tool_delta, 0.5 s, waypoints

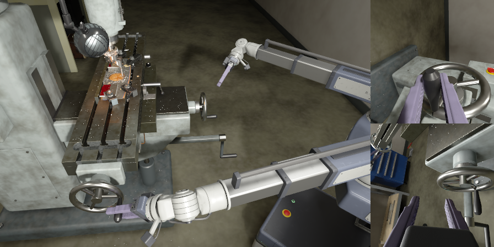R 181 668 1071, -51 51 -69, -5 79 62, 42. L -202 663 355, -86 49 17, -50 -87 -4, 24. Camera 1551, 0 66 75, 100 0 0

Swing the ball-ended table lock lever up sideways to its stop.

R500500499500500500500 L503588508463500509495
